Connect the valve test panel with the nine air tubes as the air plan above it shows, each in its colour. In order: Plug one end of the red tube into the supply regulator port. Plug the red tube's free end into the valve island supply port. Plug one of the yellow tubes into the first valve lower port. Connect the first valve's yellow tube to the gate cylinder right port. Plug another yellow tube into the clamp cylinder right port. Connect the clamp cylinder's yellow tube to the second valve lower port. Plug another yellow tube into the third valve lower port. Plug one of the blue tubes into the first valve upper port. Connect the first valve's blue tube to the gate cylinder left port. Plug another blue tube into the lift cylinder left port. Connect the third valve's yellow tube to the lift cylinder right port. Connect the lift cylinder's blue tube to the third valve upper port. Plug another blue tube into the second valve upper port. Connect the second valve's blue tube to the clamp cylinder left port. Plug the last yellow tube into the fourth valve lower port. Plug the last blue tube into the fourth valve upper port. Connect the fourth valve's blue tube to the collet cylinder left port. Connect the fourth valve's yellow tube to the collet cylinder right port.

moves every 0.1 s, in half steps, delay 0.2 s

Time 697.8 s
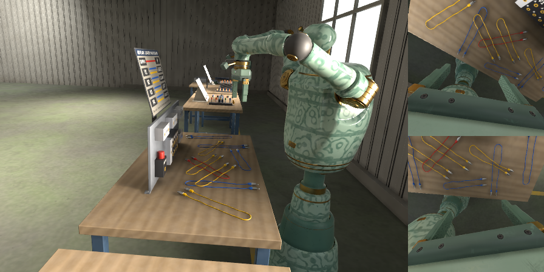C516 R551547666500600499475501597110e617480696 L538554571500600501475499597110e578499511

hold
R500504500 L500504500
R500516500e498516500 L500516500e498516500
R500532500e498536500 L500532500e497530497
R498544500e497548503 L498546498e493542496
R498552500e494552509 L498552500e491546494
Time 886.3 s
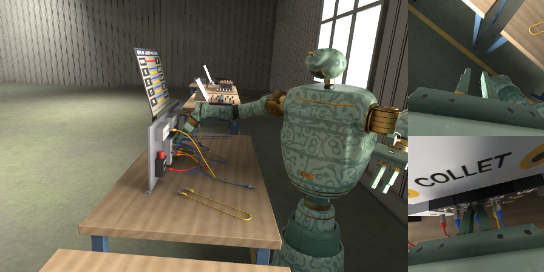C516 R465624622444583505509500600012e546588669 L632602450462591485463500593025e723562461

R485502505
R493502505
R500502502
R502502502
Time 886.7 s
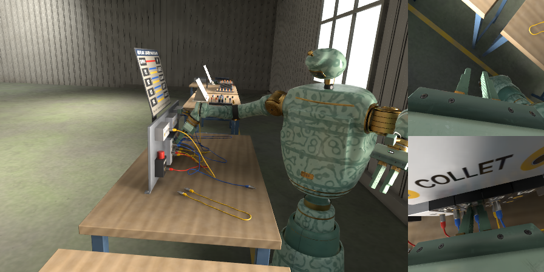C516 R465624622444583505509500600012e546588669 L631602449462591485463500593025e723562461

hold
hold
R502502502500500500510
hold
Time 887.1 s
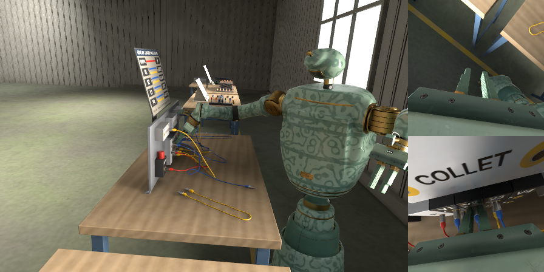C516 R465624622443582505509500600012e547589669 L631602450462591484463500593025e723562461

hold
hold
hold
R504500501
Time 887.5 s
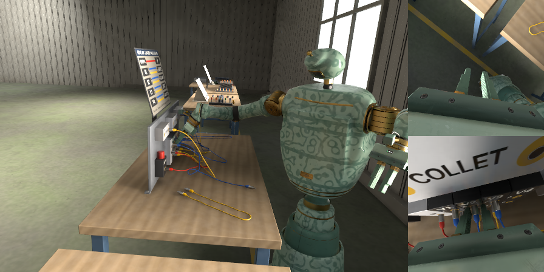C516 R466624622443582505509500600022e547590669 L631601450462591484463500593025e723562461

R506500501500502500478
hold
hold
R500500502500500500500
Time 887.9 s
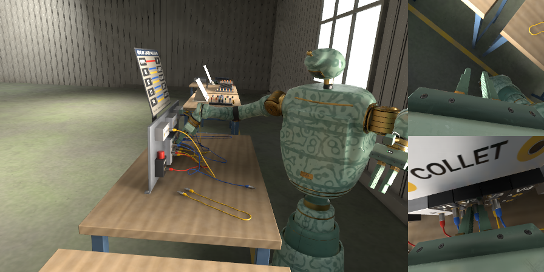C516 R466624622443582505509500600012e547590669 L631602450462591484463500593025e723562461

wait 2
R495500503
R489500504
R481498504
R476498507
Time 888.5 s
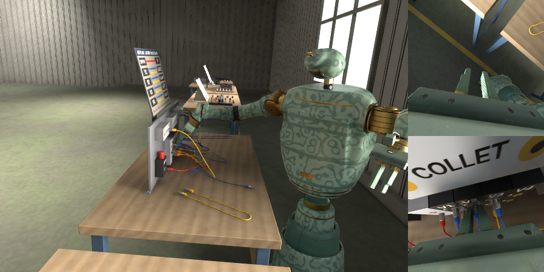C516 R466624622443582505509500600012e547590669 L631602449462591485463500593025e723562461

R472500506
R474504507501500504500
hold
R474504507501502506500
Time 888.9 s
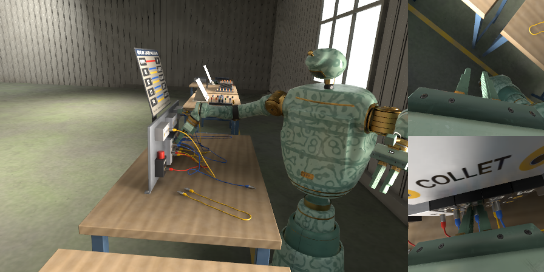C516 R465623622444583505509500600012e546588669 L632602449462591485463500593025e723562461

R474504507501504506500
R474504507501504504500
R474504507502504502500
R474502507502502500500
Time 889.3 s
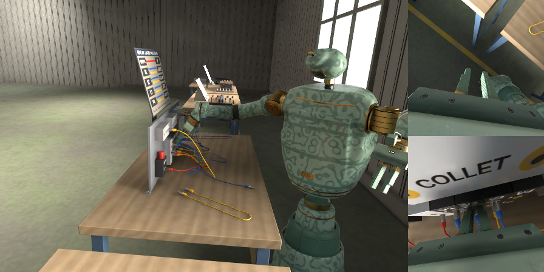C516 R465623622444583505509501600012e546588669 L632602449462591485463500593025e723562461

R478504506502500502500
R483504504501502506500
R491504504
R499504504
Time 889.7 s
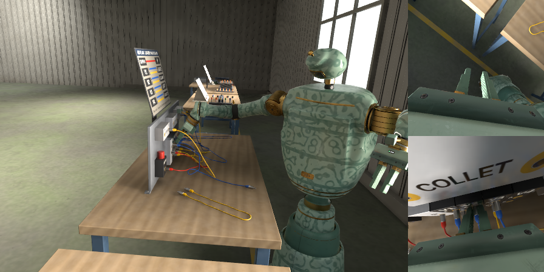C516 R465623622446584505509500600012e545588669 L632602449462591485463500593025e723562461

hold
hold
hold
hold
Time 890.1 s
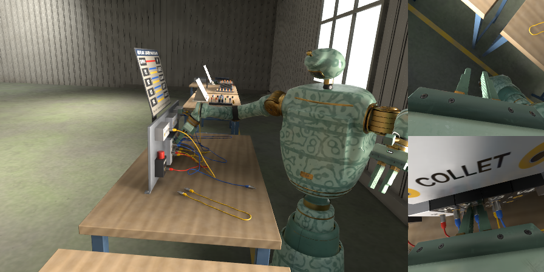C516 R465624622443582505510501600012e546589669 L631602450462591484463500593025e723562461

R499502504500500500513
hold
R500502502
hold
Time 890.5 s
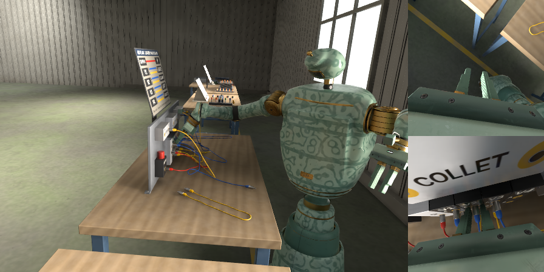C516 R465624622443582505509501600025e547590669 L631602450462591485463500593025e723562461

R502498500
R508492500
R516486500
R527474498
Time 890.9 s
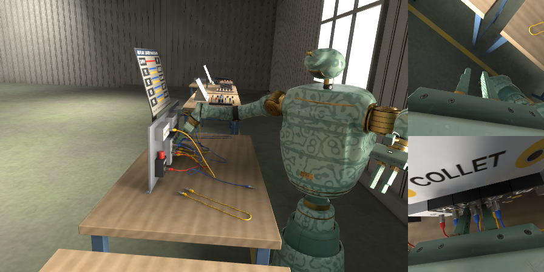C516 R466624622443582505510501600025e547590669 L631602450462591484463500593025e723562461

R538464496500498498500
R546466496502490498500
R550472495502482500500
R553482493500472500500
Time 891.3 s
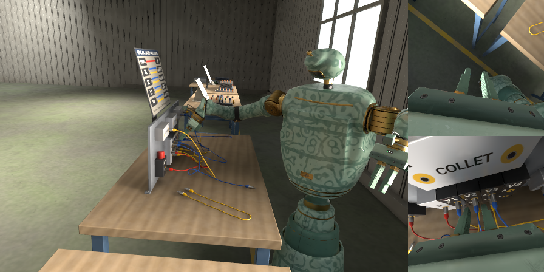C516 R472617621443582504508500600025e549590670 L631601450462591484463500593025e723562461

R555490492500466500500
R555492492500464500500
R555494490502462500500
R555496490502462500500
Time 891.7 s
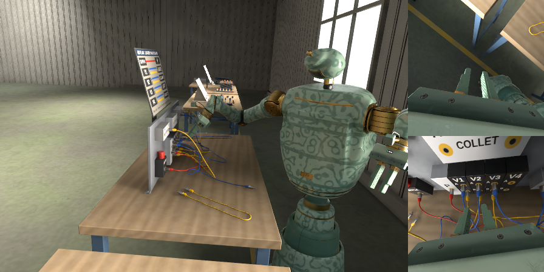C516 R484614620443582492486500599025e558597672 L631602450462591485463500593025e723562461

R555496490500462500500
R553498483500462500500
R549502474500460500500
R543506464500460500500
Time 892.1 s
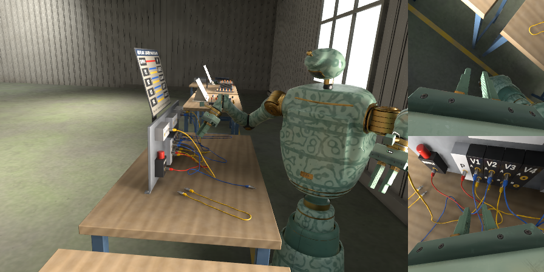C516 R496612617448582476458500591025e568603674 L631601450462591485463500593025e723562461

R538510457500462500500
R535512452500462500500e500514492
R535512452500462500500e496514491
R536512455500462500500e495510493
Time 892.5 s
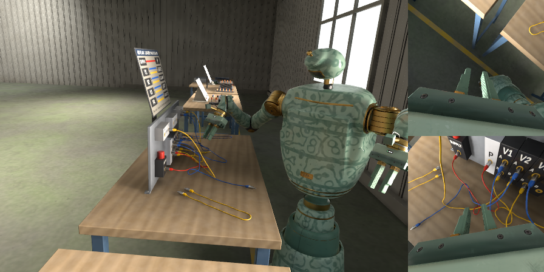C516 R505614609457582462433500575025e572606673 L631602450462591484463500593025e723562461

R538512455500462500500e493506492
R538512455500462500500e490506492
R536512455500462500500e487504493
R536512457500464498500e483502492
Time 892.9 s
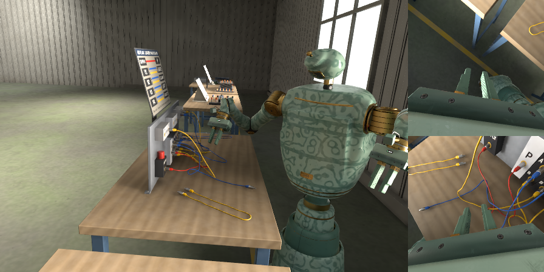C516 R513617598469582451415499552025e571608671 L631601450462591484463500593025e723562461

R538512457500464498500
R538512457498462500500
R538512457498462500500
R538512459500462500500
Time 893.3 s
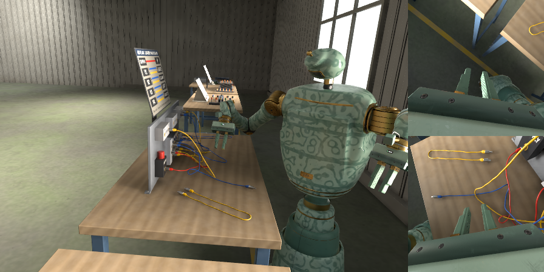C516 R521620588485582444403500526025e567609669 L631601450462591484463500593025e723562461

R536510459500462500500
R536510459500462500500e465502484
R537512461500464500500
R537512461500464500500
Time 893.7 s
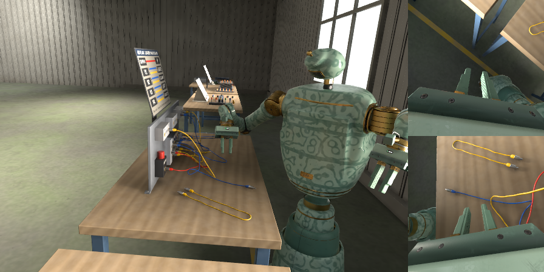C516 R529622578502581442400500496025e561608667 L631601450462591484463500593025e723562461

R537512461500462500500
R537512461498462500500e457496470
R535512461498464498500e459502464
R535512461500464500500e458502460
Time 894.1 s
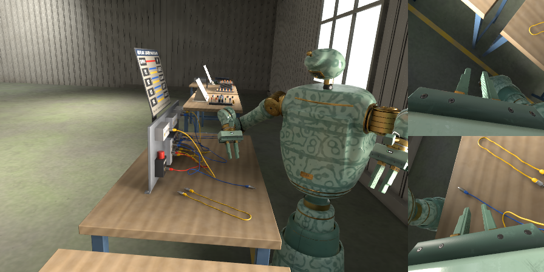C516 R537625569518581445405500468025e552606663 L631601450462591484463501593025e723562461

R535510463500462500500e459504454
R535510463500462500500e464512449
R532514464498464500500
R532520468498464498500
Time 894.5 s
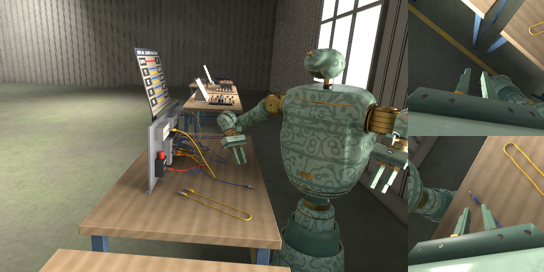C516 R545628560534581452419500442025e543607654 L631601450462591484463501593025e723562461

R528528475500464498500
R522536482500464500500
R519538488500468500500
R514530493500476500500
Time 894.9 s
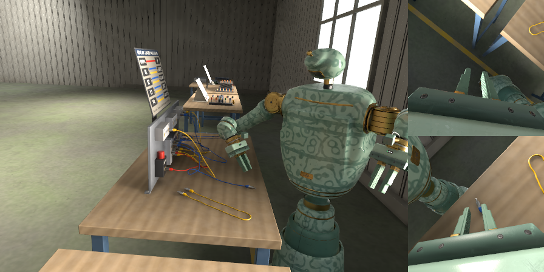C516 R552634553547581464439500421025e537611642 L631602450462591484463500593025e723562461

R507518495500486502500
R505508497500494502500
R502502500500498500500
hold
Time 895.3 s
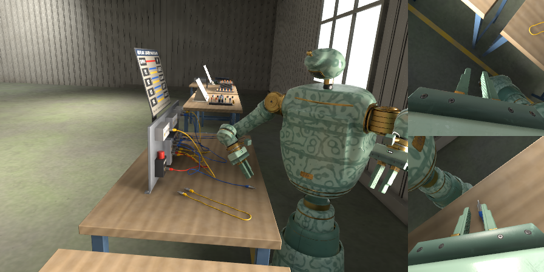C516 R555639551552581472452500412025e537615636 L631602450462591484463500593025e723562461

hold
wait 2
R501508496e509514496
R504520493
R505530489498500498500
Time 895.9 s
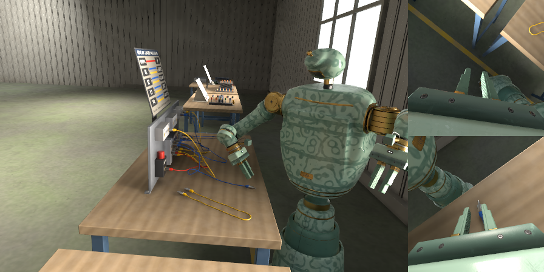C516 R555639551552580472453500412025e537615636 L631602450462591484463500593025e723562461

R503536488
R504536493
R500532498
R500522500
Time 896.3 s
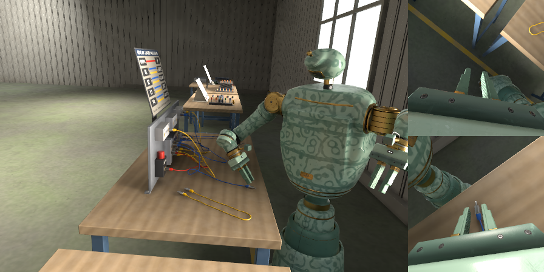C516 R556646549553580472453500412025e541620633 L631602450462591484463500593025e723562461

R500514500
R500508500
hold
hold
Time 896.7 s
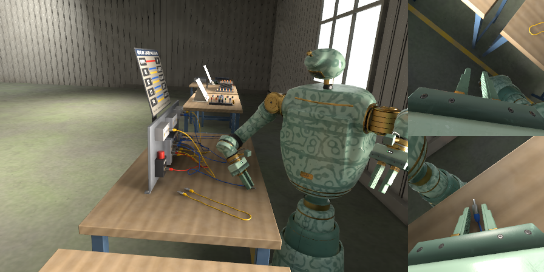C516 R556651549554580472453500412025e544622633 L631601450462591484463500593025e723562461

R500506500500500502475
hold
hold
hold
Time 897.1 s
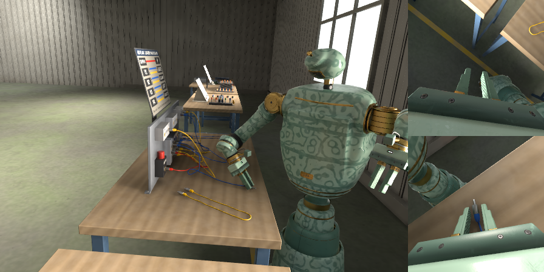C516 R556651549554579472453501412013e544622633 L631602450462591484463500593025e723562461

R500504498
R500496498
R500486498
R496470499500504500500e490492500
R490458500500512498500
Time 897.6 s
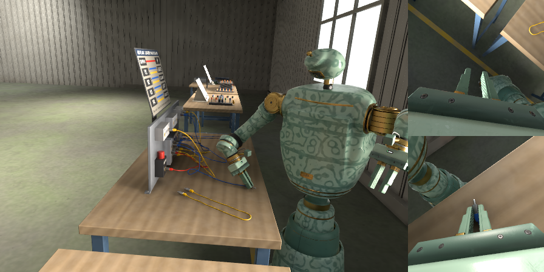C516 R556650549553580471453500412012e544622634 L631602450462591485463500593025e723562461

R480460500500520498500
R470466498500528500500
R466472497498534500500
R464474498498536500500
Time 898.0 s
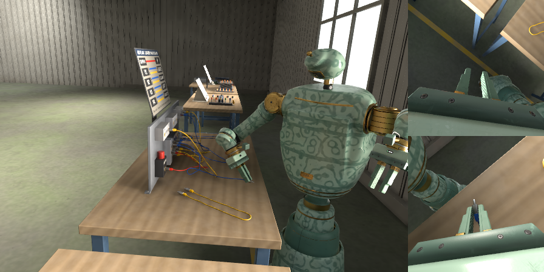C516 R552642548550580466443500418012e541619635 L631601450462591484463500593025e723562461

R462474498500538500500e504494519
R462474498500538500500e505496515
R462476498500536500500e503494515
R462474498500536500500
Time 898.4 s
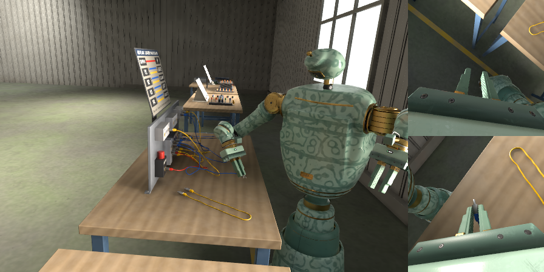C516 R544637548538580453422500438012e541616639 L631601450462591484463500593025e723562461

R462474498500538500500
R461476500500538500500
R461476500500536500500
R459474499500536502500e497494503
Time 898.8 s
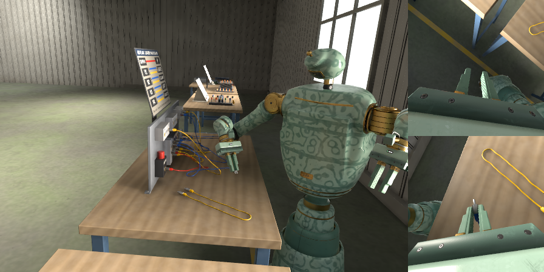C516 R535631547523580444407501462012e540614642 L631602450462591484463500593025e723562461

R459472499500538502500e496496501
R461474502500538500500
R461476502498536500500
R461474502498538500500
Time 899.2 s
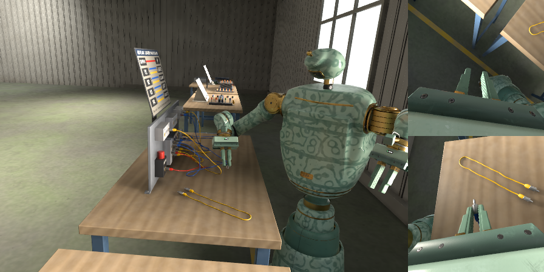C516 R526626547506580441400500490012e539612644 L631602450462591485463500593025e723562461

R461474502500538500500
R460474504500536500500e483486492
R458476503500536500500e484488490
R460476504500538500500e482484488
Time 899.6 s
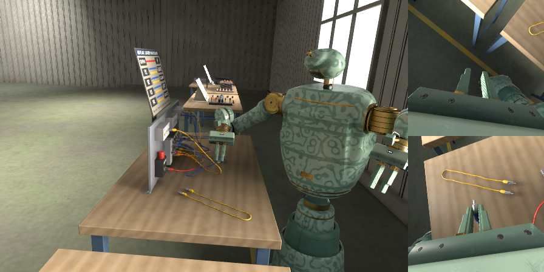C516 R517620548489580441402500519012e536608644 L631601450462591484463500593025e723562461

R460474506500538500500e480482487
R460474506500538500500e479480485
R460474506500538500500e477480483
R462474506500538500500
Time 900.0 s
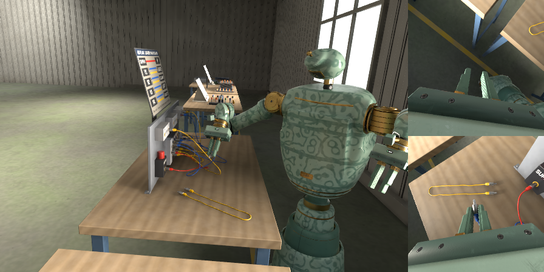C516 R508615549473580447411501546012e532605642 L631602450462591484463500593025e723562461

R462476506500538500500
R462476506500536500500
R461474508500536500500
R461474508500538500500
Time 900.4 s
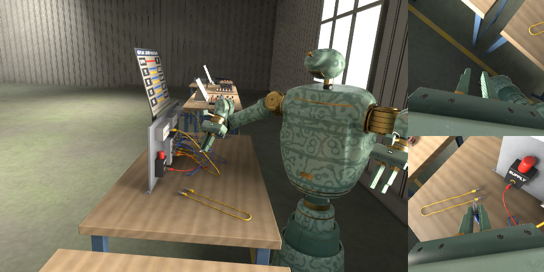C516 R499609550459580457428500570012e527600637 L631602450462591484463500593025e723562461

R461474508500538500500
R462474506500538500500
R464476506500538500500
R463476508500538500500
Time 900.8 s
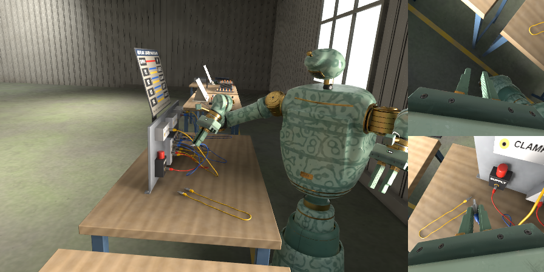C516 R490604551448581471451500587012e522595632 L631602450462591484463500593025e723562461

R463474508498538498500
R463474508498538498500
R465476509500536500500
R466476507500536500500e485458476
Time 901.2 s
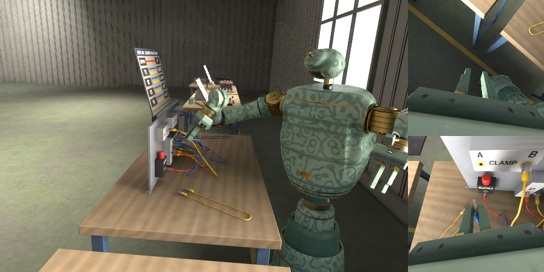C516 R482598553443581487478500598012e518589624 L631602450462591484463500593025e723562461

R466482507500530500500e487456485
R468492507500522500500e492468492
R474500507498514500500
R481502504
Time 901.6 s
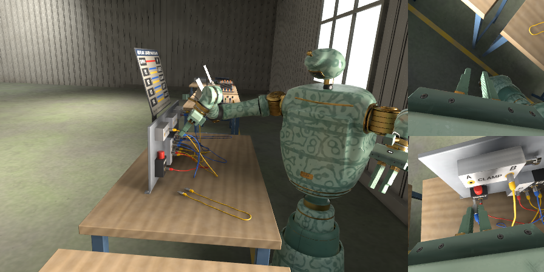C516 R474594554442581502503499600012e515580619 L631602450462591484463500593025e723562461

R491502502
hold
hold
hold
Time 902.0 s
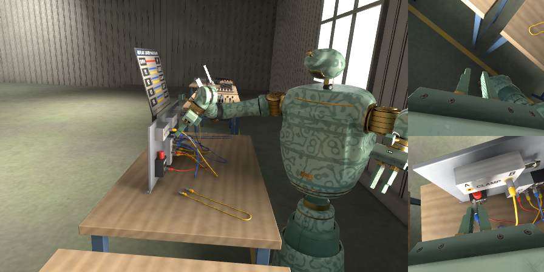C516 R471595555442581504507500600012e514579618 L631602450462591484463500593025e723562461

R501500496
R499498494
R500498492500502500500
R502498490
R502498490
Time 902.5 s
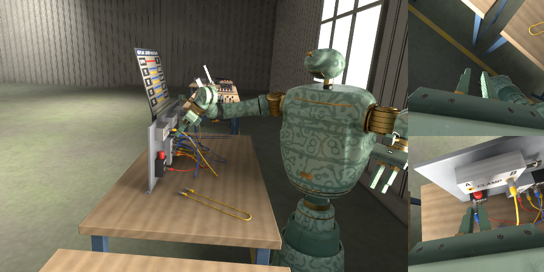C516 R471595554442581504507500600012e514579618 L631602450462591484463500593025e723562461

R500498492500500502500
hold
hold
hold
